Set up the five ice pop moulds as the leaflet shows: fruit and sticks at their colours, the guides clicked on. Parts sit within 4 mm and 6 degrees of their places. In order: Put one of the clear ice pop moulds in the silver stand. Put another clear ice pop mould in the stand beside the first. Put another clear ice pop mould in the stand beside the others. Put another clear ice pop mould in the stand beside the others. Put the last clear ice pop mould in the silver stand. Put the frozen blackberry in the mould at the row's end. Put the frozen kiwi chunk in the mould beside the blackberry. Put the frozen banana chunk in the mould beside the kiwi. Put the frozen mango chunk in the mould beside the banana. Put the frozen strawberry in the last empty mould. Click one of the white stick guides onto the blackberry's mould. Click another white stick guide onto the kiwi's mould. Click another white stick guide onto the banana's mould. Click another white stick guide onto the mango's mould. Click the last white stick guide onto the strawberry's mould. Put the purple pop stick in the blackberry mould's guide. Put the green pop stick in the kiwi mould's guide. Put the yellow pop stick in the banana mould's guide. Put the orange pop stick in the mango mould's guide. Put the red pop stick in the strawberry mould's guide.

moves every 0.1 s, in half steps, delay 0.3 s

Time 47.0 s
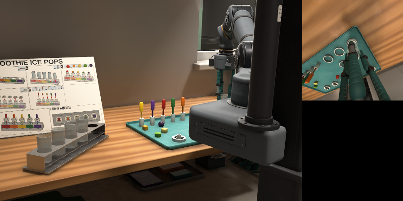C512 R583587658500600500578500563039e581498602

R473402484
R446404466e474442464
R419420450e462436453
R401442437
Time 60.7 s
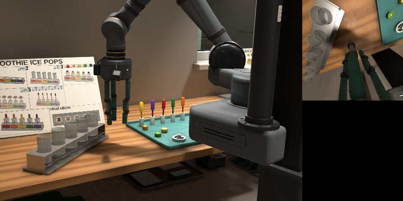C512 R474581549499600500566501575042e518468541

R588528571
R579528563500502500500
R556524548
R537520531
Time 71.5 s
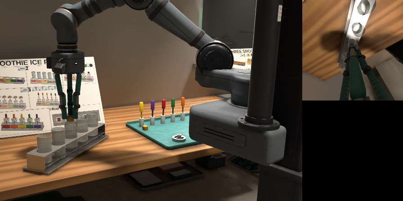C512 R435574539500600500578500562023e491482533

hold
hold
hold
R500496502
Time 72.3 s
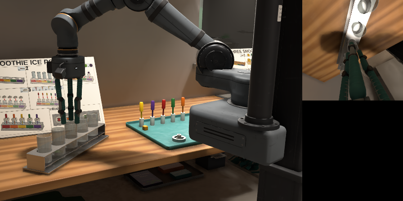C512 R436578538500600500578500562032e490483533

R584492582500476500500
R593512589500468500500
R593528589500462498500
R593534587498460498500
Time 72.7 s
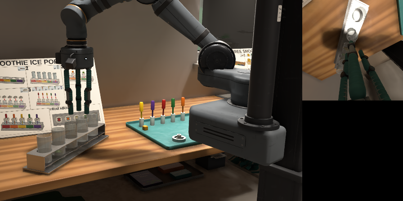C512 R442571544500600500576500565041e499477537

R593536587498458498500
R593536589500458500500
R591538587500460500500
R590540585500462500500
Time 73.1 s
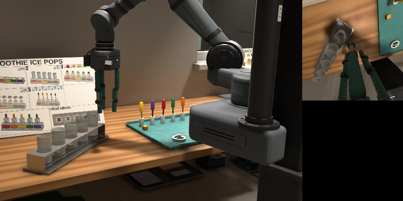C512 R461575563500600500557500582043e512473549

R585542580500468500500
R574540569502474500500
R552534550502482500500
R531528530
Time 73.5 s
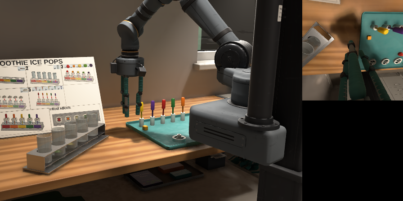C512 R484584585500600500525501597043e523474561

R512516512500498500500
hold
R500500500
hold
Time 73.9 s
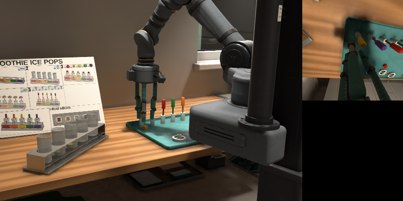C512 R496592596500600500512500599043e528478570

R500502500502498500500
R498514500502490500500
R498528500500484500500
R498534502500488500500
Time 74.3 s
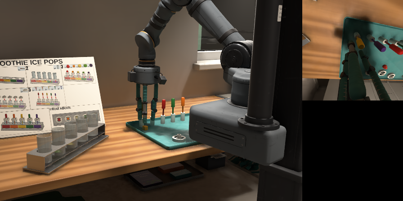C512 R496593597500600500511500599043e529478570

R500530502500494500471
R500516500
hold
hold
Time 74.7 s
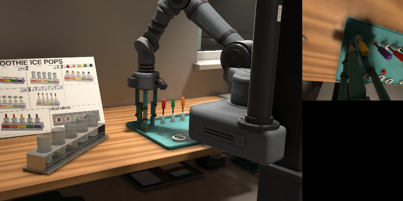C512 R496599597500600500503500600043e527481571

hold
hold
R500498500
R500484498e511498494
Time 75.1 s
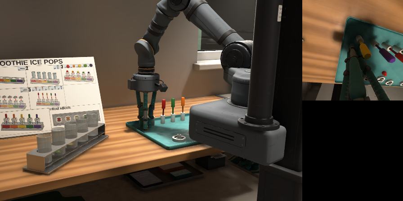C512 R496600597500600500502500600020e526482572

R495464497e512486488
R482440487e508468474
R463426473e499466466
R440430455
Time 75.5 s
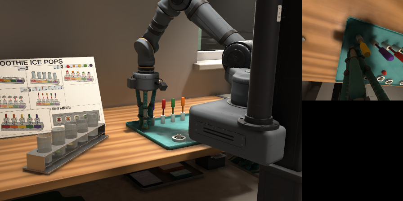C512 R496597597500600500502500600018e527482571

R424438441
R413450433
R408462429
R406472428
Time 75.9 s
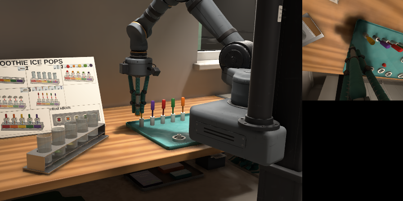C512 R486583590499600500503500600018e527475564

R406478428
R406482428
R406486430500500500500
R413494435
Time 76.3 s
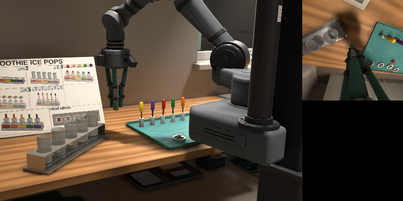C512 R469575576500600500503500600018e516474554

R424502443
R447512460
R472518478
R489512494
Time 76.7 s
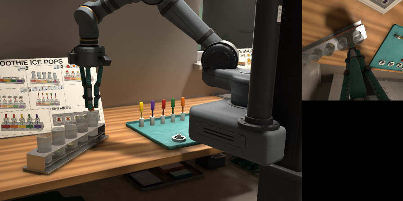C512 R447572559501600500503500600018e502478546

hold
R500500500
hold
hold
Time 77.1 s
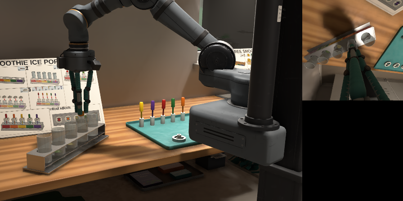C512 R441575555500600500503500600018e495481542

R504508497
R505516495
R503514495
R502508498500500500510
R500504500
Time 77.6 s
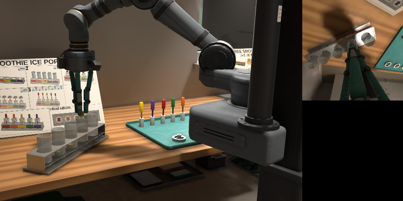C512 R441575555500600500503500600018e495481542

hold
hold
R500498500
R506484501
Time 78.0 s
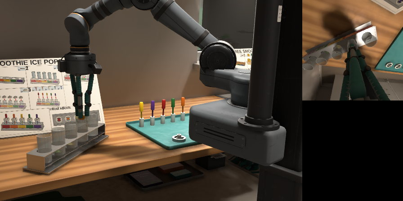C512 R442577554500600500503500600020e495482542

R517468505500500500514
R546466519500502500500
R578472532500508500500
R602488543498512500500
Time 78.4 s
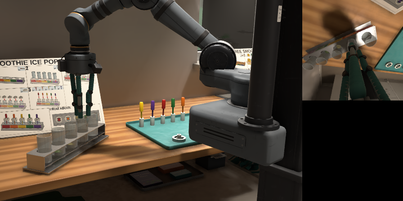C512 R443576554500600500503500600028e496481542

R612502545498514498500
R614516545500518498500
R612522545500520498500e579482528
R614524545500520498500
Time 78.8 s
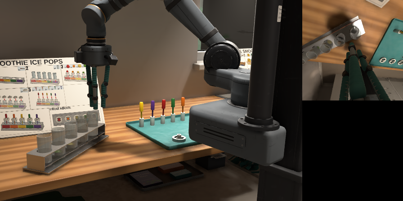C512 R458571560499600500508500600028e510473546

R615522547500520498500
R612524545498522498500
R610524545500522498500
R612524545500520498500
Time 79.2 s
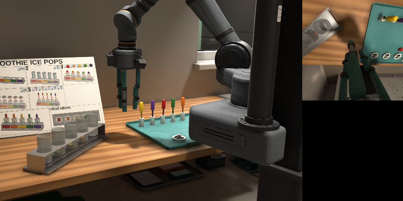C512 R482575571499600501522500598042e527468552

R612524545500520498500
R612526545500522500500
R612524545500520500500
R614524545500518498500
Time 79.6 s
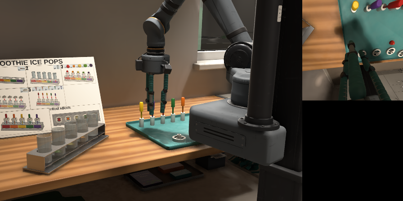C512 R504580580500600500535500594043e542466557

R612524545500518498500
R602524543502516498500
R589520537502512500500
R567514526500508500500
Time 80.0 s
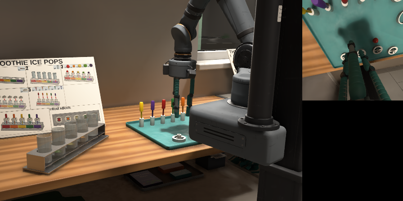C512 R532586591499600500550501586042e556466564

R543508518
R520504509502502498500
hold
hold
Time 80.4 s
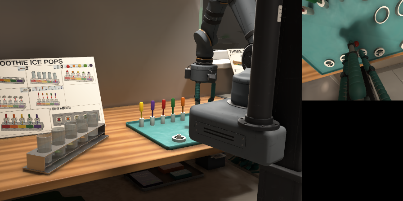C512 R550590599499600500558501581043e567468570

hold
R500520498
R502540498
R502546498
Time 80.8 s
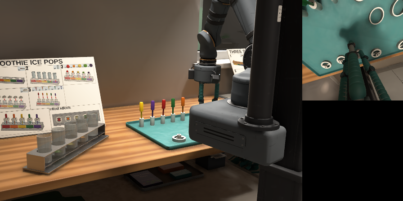C512 R554591600500600500559500581043e568468571

R502540500500500500478
R500522498
R500506500
R500500500
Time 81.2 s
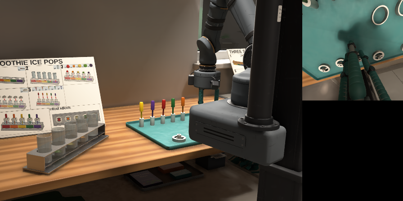C512 R554598600500600500559500581043e566472575

hold
hold
R500496500
R498480498
